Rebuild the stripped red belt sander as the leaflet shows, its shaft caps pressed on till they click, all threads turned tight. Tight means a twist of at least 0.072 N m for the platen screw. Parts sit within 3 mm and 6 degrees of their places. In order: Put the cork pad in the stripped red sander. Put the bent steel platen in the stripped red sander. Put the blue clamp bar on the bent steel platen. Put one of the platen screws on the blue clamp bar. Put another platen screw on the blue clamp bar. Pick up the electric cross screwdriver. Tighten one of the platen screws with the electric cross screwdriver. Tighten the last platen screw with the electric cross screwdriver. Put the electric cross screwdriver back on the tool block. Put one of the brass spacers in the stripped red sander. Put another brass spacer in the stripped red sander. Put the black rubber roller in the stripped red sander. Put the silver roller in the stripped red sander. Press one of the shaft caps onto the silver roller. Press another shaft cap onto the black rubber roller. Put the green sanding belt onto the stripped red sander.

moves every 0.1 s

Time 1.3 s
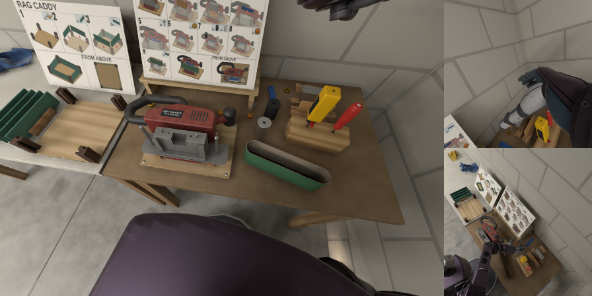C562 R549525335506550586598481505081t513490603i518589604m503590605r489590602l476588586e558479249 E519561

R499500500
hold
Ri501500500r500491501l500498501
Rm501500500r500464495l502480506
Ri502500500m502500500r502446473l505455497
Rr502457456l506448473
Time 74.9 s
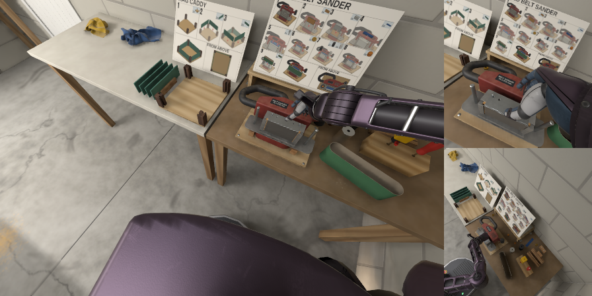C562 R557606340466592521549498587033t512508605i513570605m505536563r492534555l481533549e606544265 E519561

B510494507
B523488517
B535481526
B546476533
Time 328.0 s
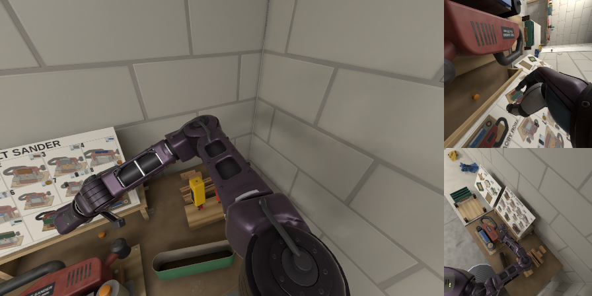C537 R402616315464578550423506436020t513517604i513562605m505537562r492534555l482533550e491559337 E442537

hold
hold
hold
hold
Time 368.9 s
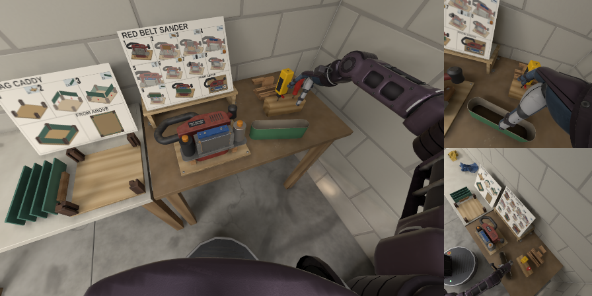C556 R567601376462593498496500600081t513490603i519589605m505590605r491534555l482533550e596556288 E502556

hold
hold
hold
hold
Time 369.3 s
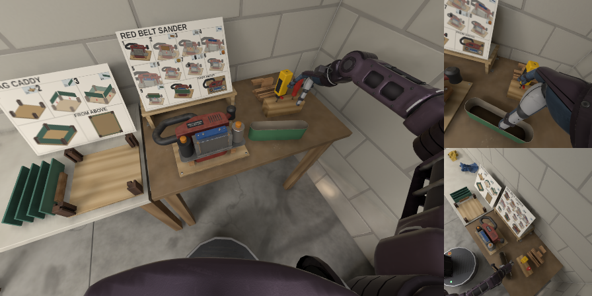C556 R568601376463593498496500600081t513490603i519589605m505590605r491534555l482533550e598556288 E502556

hold
hold
hold
hold
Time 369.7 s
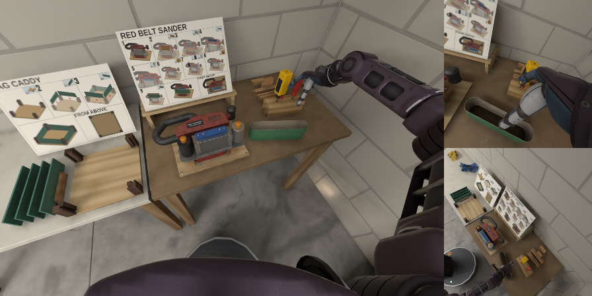C556 R568601376462593498496500600081t513490603i519589605m505590605r491534555l482533550e597556288 E502556

R500514497t500509501i500494501m500493500
R501532496i500490501m500489500
R502546495t500508501i500496501
R502550495i501500499m500496500
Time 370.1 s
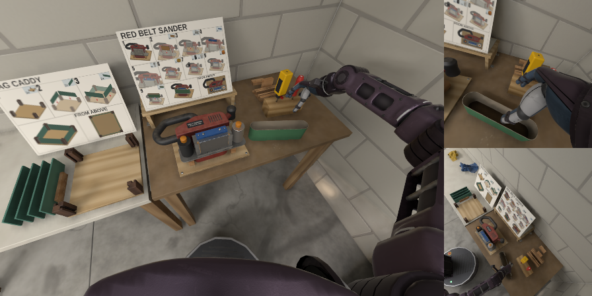C556 R569613376462593498496500600069t513498604i519580606m505580605r491534555l482533550e597562288 E502556

R501550495i501499499m500498500
R500546497i500498499m500499500
R497534499i500501500
R495522501t500509501i500499501m500496500
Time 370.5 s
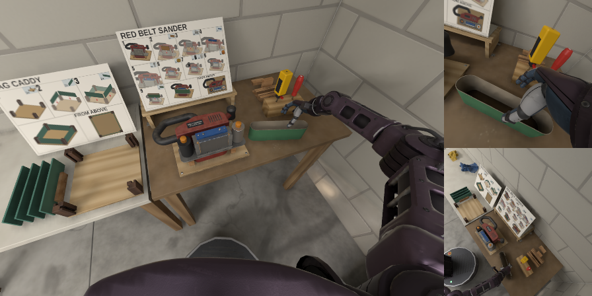C556 R569631375462593498496500600067t513499605i520580605m505579605r491534555l482533550e593572288 E502556

R495512501t499500500i500499500m500500499e494504503
R496505500t500508500i500494500m500496499
R498502500t500496499i500499499m500502500
hold
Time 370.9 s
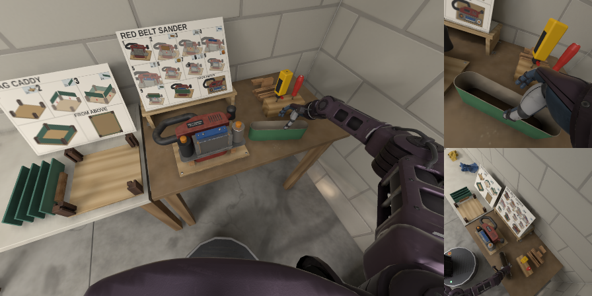C556 R568635375462593498496500600059t513505605i520577606m505576605r491534555l482533550e591574290 E502556

R499500499500501500500
R498499499
hold
hold
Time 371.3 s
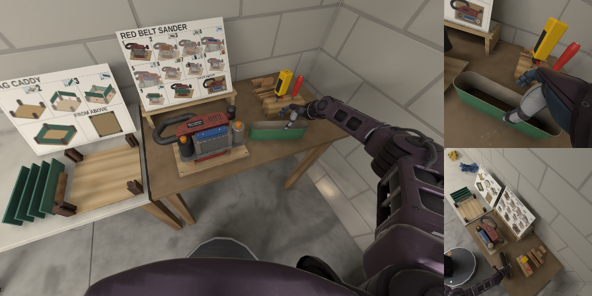C556 R568635375462593499497500600066t513500604i520578605m505578605r491534555l482533550e591574290 E502556

hold
R496506499
R492513498
R491516498
R493513499
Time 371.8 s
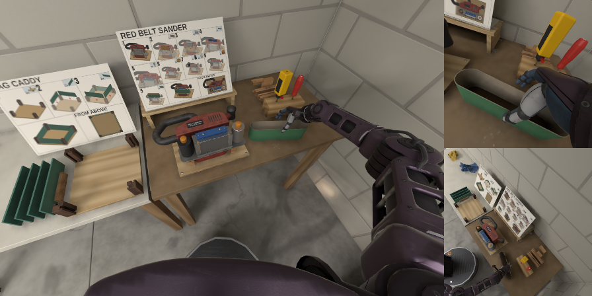C556 R566640375462593498497500600066t513500604i520578605m505578605r491534555l482533550e590576290 E502556

R496507499501500499500
hold
hold
Rt500506500i500494500m500494500
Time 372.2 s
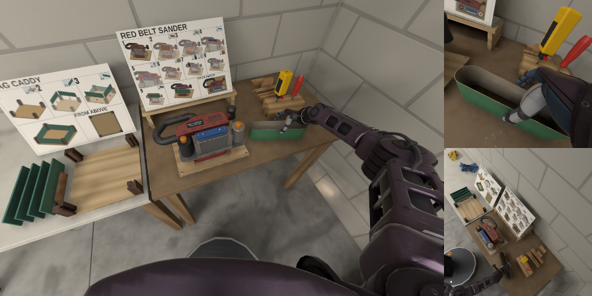C556 R565642375463593499497500600066t513500604i520578605m505578605r491534555l482533550e589577290 E502556

Rm500490500
Ri500494500m500495500
Rt500505500i500494500m500495500
Rt500505500
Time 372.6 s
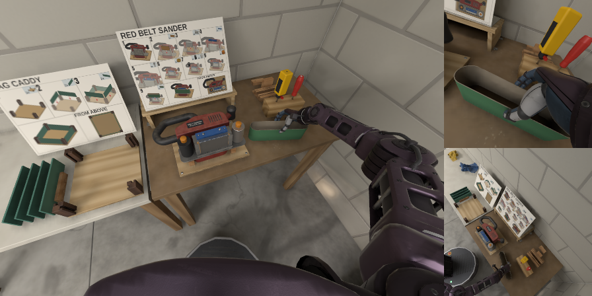C556 R565642375463593499497500600052t513506604i520571605m505571605r491534555l482533550e589577290 E502556

Rt500508500i500496500m500495499
Rt501524496i499489499m500489497r500500498l501500499
Rt503538490i498482497m500482495l501500498
Rt503538489i498481497m500481495r500500498
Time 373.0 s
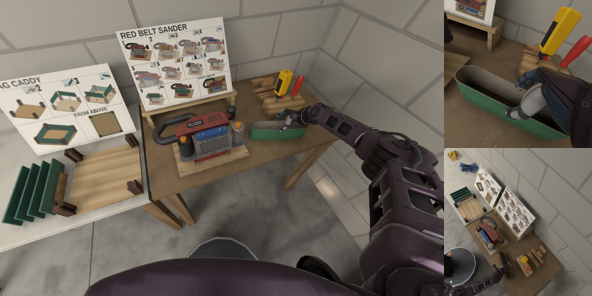C556 R565642375463593499497500600046t513510604i520569605m505569605r491534553l482533548e589577290 E502556

Rt503533491i499482497r500500498l501500498
Rt502524495i499486498m499486497r500500498l501500498
Rt501517497i500490499m499490498r500500498
Rt501513499i499493500m499492499r500500498l500500498
R499498499t500508500i500495500m500495500r500500498l500500498
R499491499t500507500i500496500m500496500r500500498
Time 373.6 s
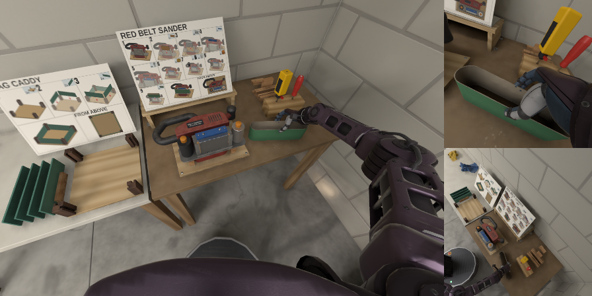C556 R565642375463593499497500600048t513508605i520568605m505568605r492534550l482533545e589577290 E502556

R499483499t500506500i500497500m500497500r500501499l500501499
R499476499l500501500
R499474499t501513499i500495500m500494499l500501501
R499482499t502521497i499491499m500490498
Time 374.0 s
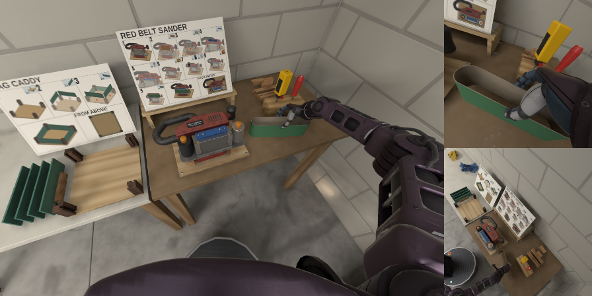C556 R565634375463593499497499600049t513508605i520568606m505569606r492535549l482534545e592572290 E502556

Rt502528495i499487498m500487497r500501499l500501500
R499498499t502526495l500501499
Rt501520497i499490499m500490498r500501498l500501498
R498496499t501513499i499494500m500493499
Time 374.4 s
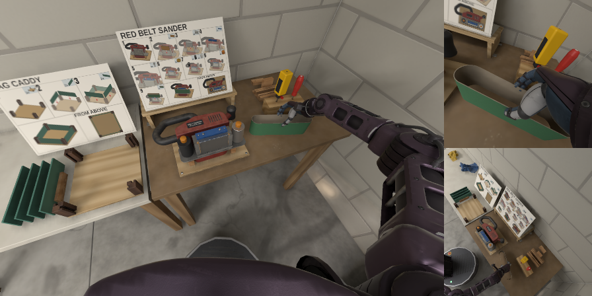C556 R565632375463593499497500600046t513509605i520568605m505568606r492536548l482535544e593572289 E502556

R493484497t501510500i500495500m500495499
R488469494500499500500t501507500i500496500m500496499e510478497
R483456492500498500500t500506499i500497499r500500501l501499501
R481449491500498500500t500510499i499496499m500495499
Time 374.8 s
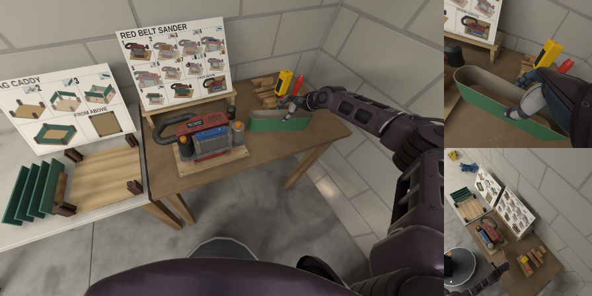C556 R561621373463593499496500600048t513507605i520568606m505568606r492536548l482535543e596564288 E502556

R479446491500498500500t501518498i499492499m499492498r500499502
R477448490500497500500t502526496i499489499m499489497r500500501
R473450489500496500500t501523496r500500499e503475499
R467455486499496500500t501520497i499490499m500490498l500501499e499475501
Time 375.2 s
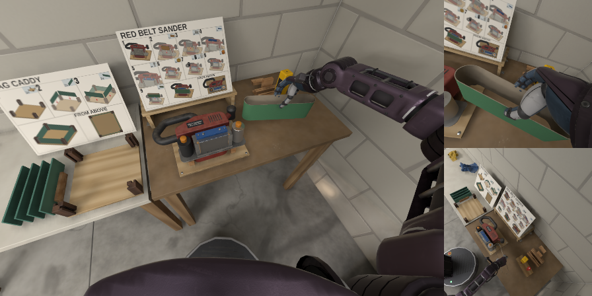C556 R552600370463593498492499600047t513509605i520568605m505568605r492535549l482534544e598554287 E502556

R459464483499495500500t501516498i500492499m500492498r500501498
R454473481500493500500t500513499i500494500m500494499
R450483480500493500500t500510499i500495499m500495499
R447491479500493500500t500508500i500496500m500496500
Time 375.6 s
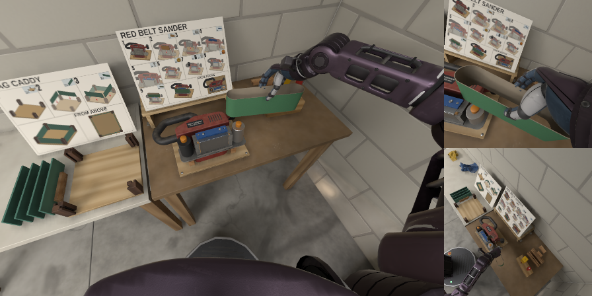C556 R534588363464593495484500599048t513508605i520568605m505568605r492536547l482535543e596547289 E502556

R447496479500492500500r500499501l500499501
R446499478500492500500t500510499m500495499e481494516
R446502478500493500500t501515498i499493499m500493498e480495516
R447504478500494500500t501522497i499490499m500489498e477496517
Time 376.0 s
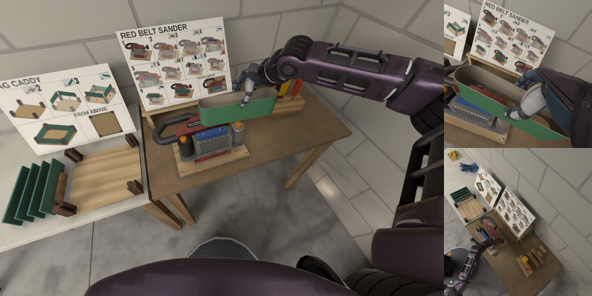C556 R512588354465593491473499596048t513508604i520568605m505568605r492535548l482534544e588545296 E502556

R450507479500494500500t501522497i499489499m500489498r499501499l500501499
R454509481500495500500t501519497i499491499m500491498
R468512486t501515498i499493499m500492498
R482513492500499500500t500512499i500494500m500494499
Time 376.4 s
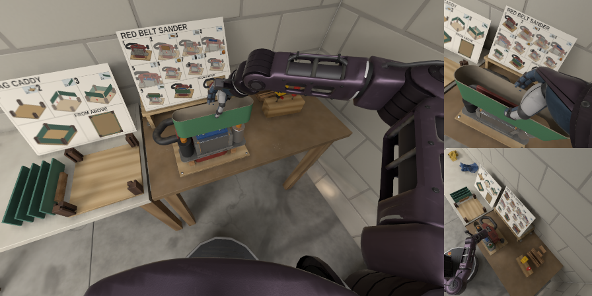C556 R494592347466593489467500595047t513509604i520568605m505568605r491536547l481535543e579546302 E502556

R493510496t500510500i500496500m500495499
R498506498t500508500m500496500
R499504499i500496500r500500501l501499501
Rt501513499i500494500m500494499
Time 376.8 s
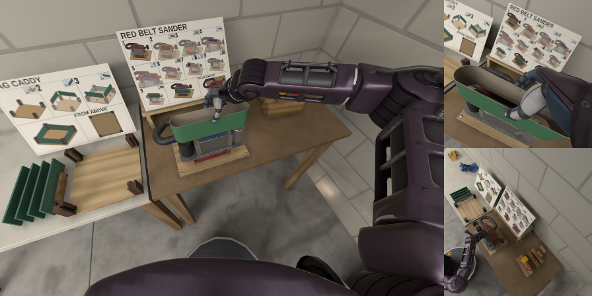C556 R493595346466593488467500594048t513508605i520568606m505568606r491536548l482535543e578548303 E502556

Rt501520498i499491499m500491498
Rt502522496i499490498m500489497r500500499
Rt502521497l500501499
Rt501519497i499491499m499491498
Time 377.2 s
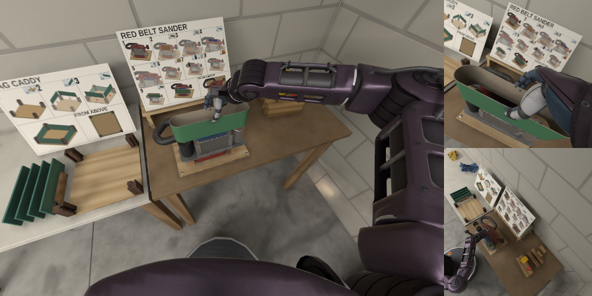C556 R493595346466593488467500594047t513509605i520568605m506568605r491536548l482535544e578548303 E502556

Rt501514499i499493500m499493499
Rt500511499i500495500m500495499
R499501499t500507500i500496500m500496500
R498507499501500499500i500497499m500497499r500500501l500499501
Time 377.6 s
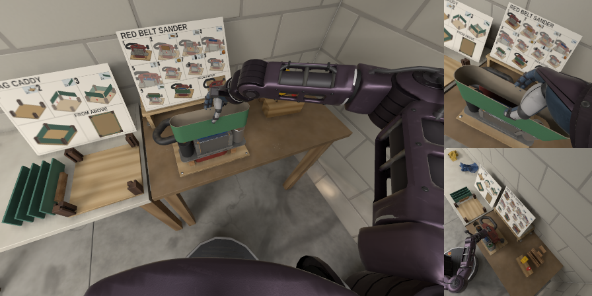C556 R493595346466593489467500594048t513508605i520568605m505568606r491536547l482535543e578548303 E502556

R497513499t500508500i500496500m500496499
R497514499500500499500t501514499i499494500m500493499
R498510500500500499500t501522497i499490499m500490498
R499508500t502529494i499486498m500486497
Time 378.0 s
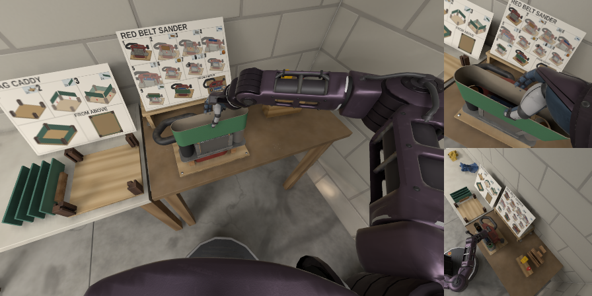C556 R492600346467594489467500594047t513508605i520568606m505568606r491536548l481534544e577551303 E502556

R499507499t502527495i499487498m500487497r500500499l501501499
R499507498t501522496i499490498m499489497
R499507499t501516498i499492499m499492498
Rt501512499i500494500m499494499
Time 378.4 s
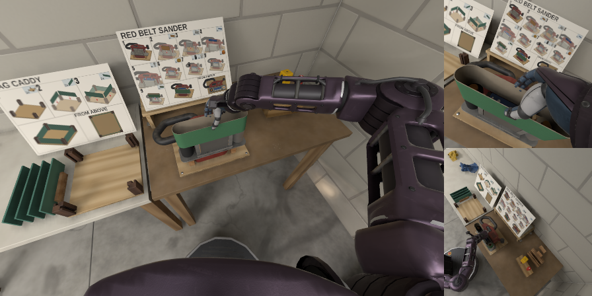C556 R492603346467594489467500594046t513509605i520568605m505568606r491536548l482535543e577553304 E502556

R499502499t501509499i500496500m500495499
Rt501507500i500496500m500496500
Rt500507500i500497500r500500501l500499501
R499501499t501510499i500496499m500495499
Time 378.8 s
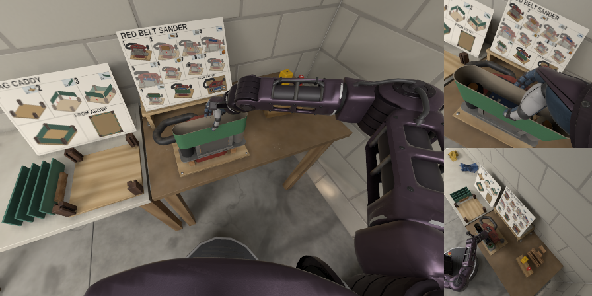C556 R492604346467594489467500594049t513507605i520569606m505568606r491536548l482535543e577554304 E502556

R499509499t501515498i499493499m500493498e500502500
R499519499t501522497i499490499m500490497
R499524499r500500499
R499524499t501518498i499491499m500491498l500501499
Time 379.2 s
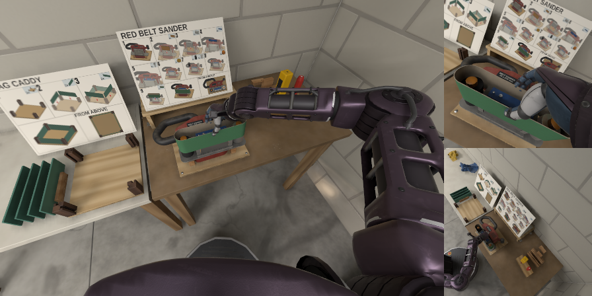C556 R492612346467594489467500594047t513509604i520568605m505568605r491536548l482534544e576557304 E502556

R499521499t501515499i500493500m500493499
R499516499t501512499i500494500m500494499r500501499
R499512499t501510499i500495499m500495499
R499509499i499495499
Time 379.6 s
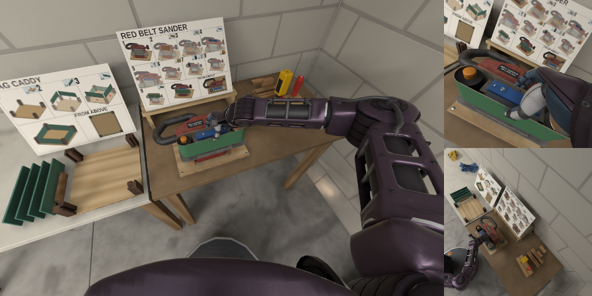C556 R492619346467594489467500594048t513508604i520568605m505568605r492536547l481535543e576562303 E502556

hold
Rt501513499
Rt501515499i500494500m500493499
hold
Rt500511499i500495500m500495499
Rt500503500i499498500m500498500
Rt500498500i499501500m500501500
Rt500496500i500503500m500503500
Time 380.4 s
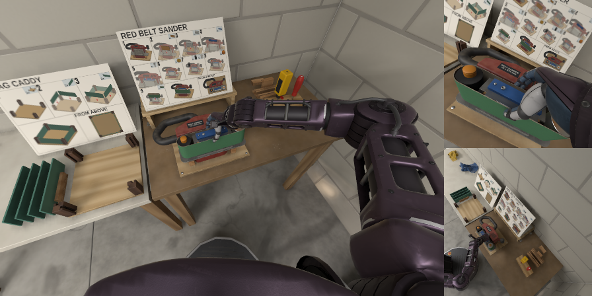C556 R492620346467594489467500594050t513507605i520569605m506569606r492536547l481535543e575563303 E502556

Rt500496500i500504500m500504500
hold
R499498499t500499500i500502500m500503500r500500501l500500501
R499487499t500501500m500501500r500498505l501498504
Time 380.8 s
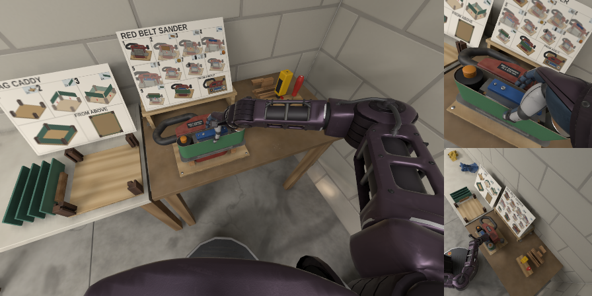C556 R492620346467594489467500594057t513503605i520573605m506573606r492536547l481535543e575563303 E502556

R499474499t500495500i500507500m500507500r500499503l500499503e503480501
R501462498t500486499i500516499m500516500r500498505l501498504
R506456498r500499504l500499503
R519458496l501499503
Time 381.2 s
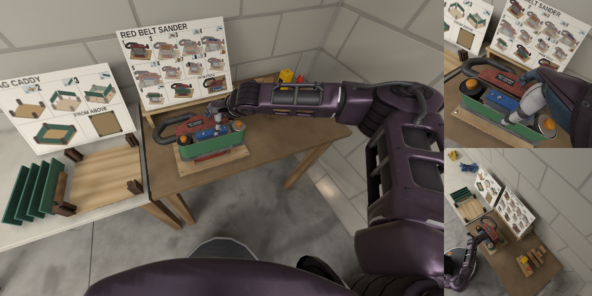C556 R494605346467594489467499594081t513492604i520587605m506587606r492534553l482533548e578553303 E502556

R533464493
R542469491r500500501l500500501
R544471491r500500501l500500501e535482472
R538477493
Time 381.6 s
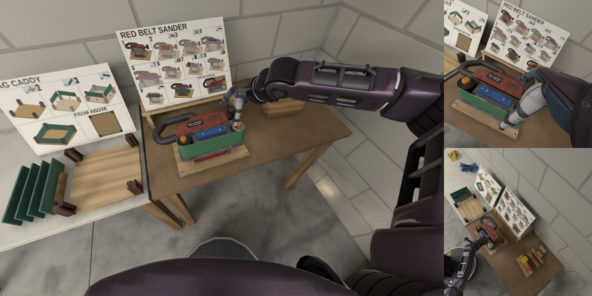C556 R509592343467594490467499594081t513490603i520589604m506589606r492534555l482533550e591545294 E502556

R528482494
R515490497
R505496499
hold
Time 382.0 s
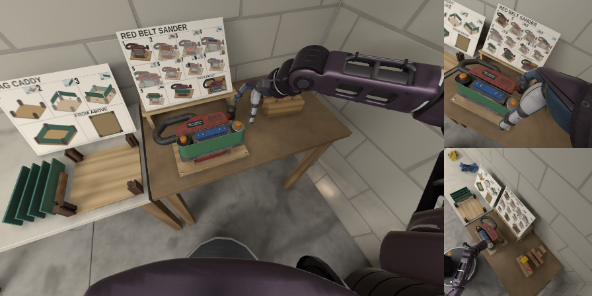C556 R517587342467594489467499594081t513490603i520589604m506589606r492534555l482533550e596544288 E502556

hold
hold
hold
hold
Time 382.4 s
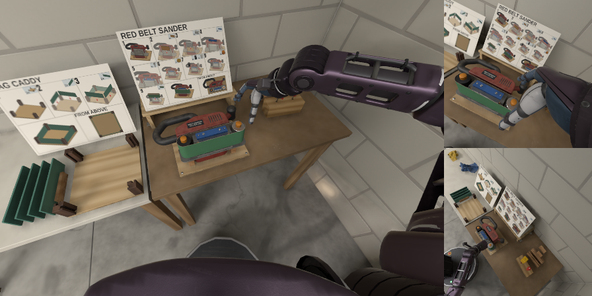C556 R518587342467594489467500594081t513490603i520589604m506589606r492534555l482533550e597544288 E502556

hold
hold
hold
hold
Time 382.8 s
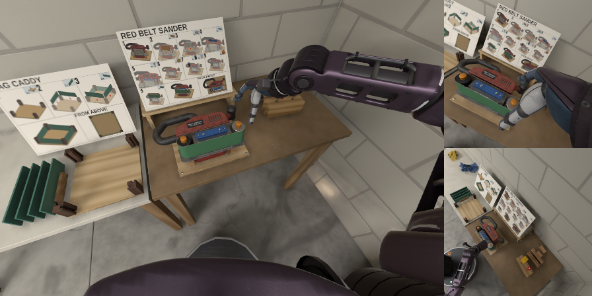C556 R518587342467594489467500594081t513490603i520589604m506589606r492534555l482533550e597544288 E502556

done
